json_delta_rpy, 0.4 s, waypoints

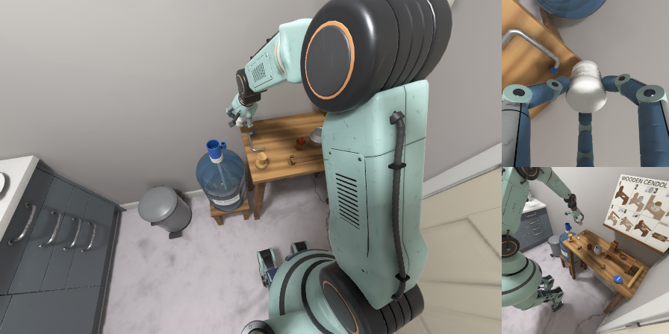R 594 121 155, 42 9 -90, 85 31 43, 42, tips 0 -29 146, 26 15 146, -25 14 146. Base. Camera 40 196 685, 50 -10 -86, -20 -98 0

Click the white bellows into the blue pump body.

{"arm": {"position": {"x": -40.6, "y": 105.0, "z": 4.1}, "rotation": {"roll": -4.4, "pitch": 18.8, "yaw": 14.5}, "grip": 0.19, "thumb": {"thumb_x": 0.0, "thumb_y": 19.5, "thumb_z": -8.1}, "index": {"index_x": -25.7, "index_y": -14.6, "index_z": -13.1}, "middle": {"middle_x": 25.6, "middle_y": -14.1, "middle_z": -13.2}}, "base": {"forward": -0.1, "left": 0.1, "turn_left": 0.0}}
